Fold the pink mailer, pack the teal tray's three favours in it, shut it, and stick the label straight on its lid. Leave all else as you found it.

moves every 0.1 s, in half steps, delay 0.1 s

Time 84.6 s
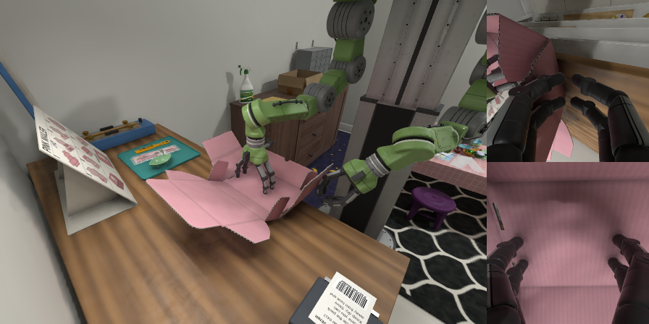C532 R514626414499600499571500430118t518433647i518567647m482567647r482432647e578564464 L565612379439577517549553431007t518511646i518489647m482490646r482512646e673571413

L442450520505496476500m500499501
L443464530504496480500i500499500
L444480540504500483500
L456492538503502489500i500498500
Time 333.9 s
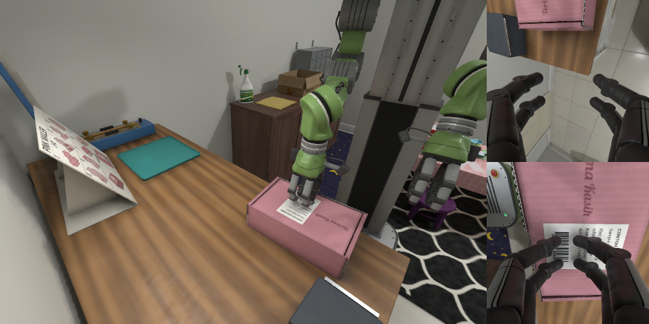C532 R546606368499600498439498421014t519485647i518515647m482515646r482485647e585541442 L605587346473590465555544571065t518541646i518459647m482459647r482541647e681549420

R505514506
R504516505i500501500
hold
hold
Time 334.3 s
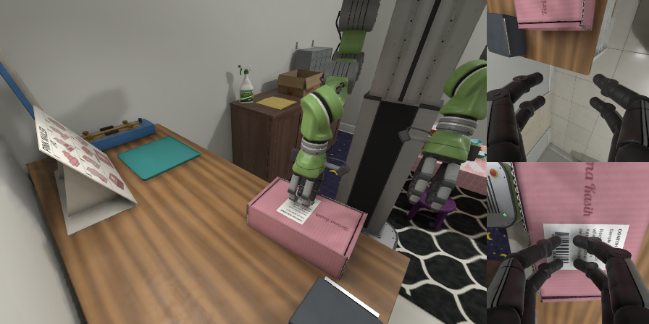C532 R546606368498600498439497421014t519484647i518515646m482515646r482485646e585541442 L605587346473590465555544571065t518541646i518459647m482459647r482541647e681549420

R503516508500500500500t499501500
Rm500501501
Ri500501501
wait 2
R504496505t500498500i500504501m500503501r500497501
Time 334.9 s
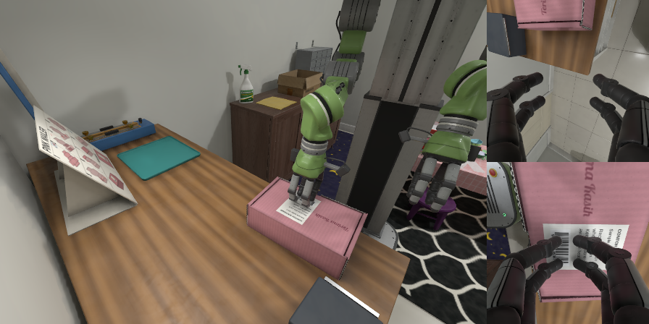C532 R546606368498600497439497421014t518485646i518515646m482515646r482485646e585541442 L605587346473590465555544571065t518541646i518459647m482459647r482541647e681549420

R505486506t500496500i500506501m500505501r500496501
R505474506m500505500r500496500
R506470508i500502500m500502500r500498500
R506466508t500497500i500502499m500503499r500497499
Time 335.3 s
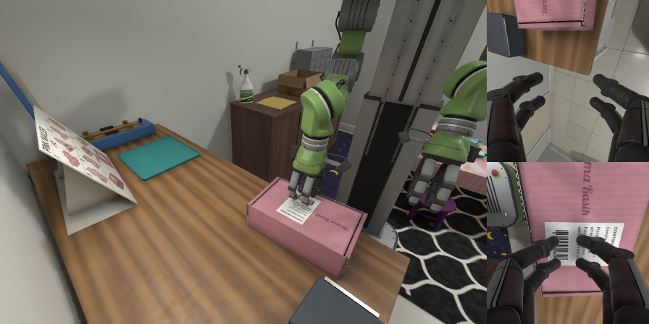C532 R546601368498600498439497421023t518481647i518520647m482519647r482481647e586539443 L604587345473590465555544571065t518541646i518459647m482459647r482541647e681549420

R505468506r500498500
R502482506
Rm500501500
hold
